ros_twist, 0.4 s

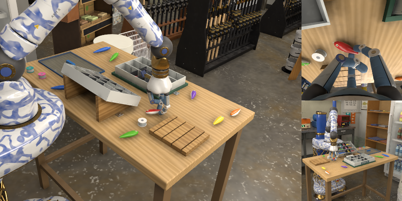R 500 -210 19, 3 -2 -100, 81 -59 4, 22, tips 0 29 102, 13 6 147, -12 6 147. Base. Camera -226 -800 647, 64 56 -53, 68 -73 6

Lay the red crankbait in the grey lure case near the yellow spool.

twist: {linear: {x: 0.020, y: 0.028, z: 0.114}, angular: {x: 0.06, y: -0.02, z: 0.31}}
gripper: {position: 0.006}
thumb: {thumb_x: 0.000, thumb_y: 0.000, thumb_z: 0.000}
index: {index_x: 0.000, index_y: 0.000, index_z: 0.000}
middle: {middle_x: 0.000, middle_y: 0.000, middle_z: 0.000}
cmd_vel: {linear: {x: 0.000, y: 0.000}, angular: {z: 0.000}}
